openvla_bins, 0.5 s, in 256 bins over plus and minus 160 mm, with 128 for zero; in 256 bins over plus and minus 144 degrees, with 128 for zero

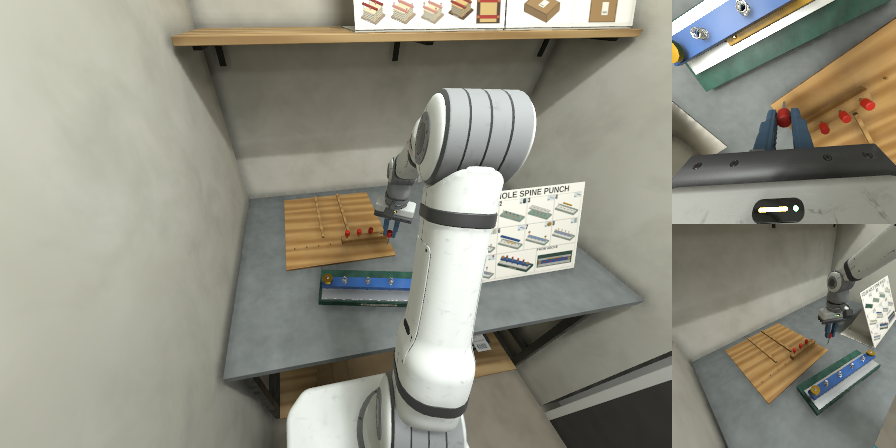R 174 27 784, 0 74 67, -93 -24 27, 17. Base. Camera 692, 0 -74 -67

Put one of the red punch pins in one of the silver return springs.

127 185 61 128 128 128 19 128 128 128
